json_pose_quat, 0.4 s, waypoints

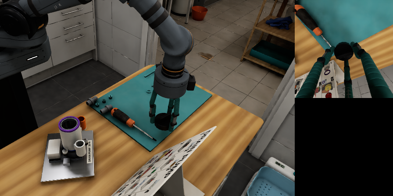R 571 322 74, 1 1 -100, -24 97 1, 64. Base. Camera 880 -180 672, -47 60 -65, 74 67 8
{"arm": {"position": [0.571, 0.322, 0.074], "rotation": [0.006, -0.119, 0.993, 0.004], "gripper": 0.064}, "base": [0.000, 0.000, 0.000]}

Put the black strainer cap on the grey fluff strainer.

{"arm": {"position": [0.526, 0.234, 0.128], "rotation": [0.000, -0.439, 0.899, 0.001], "gripper": 0.056}}
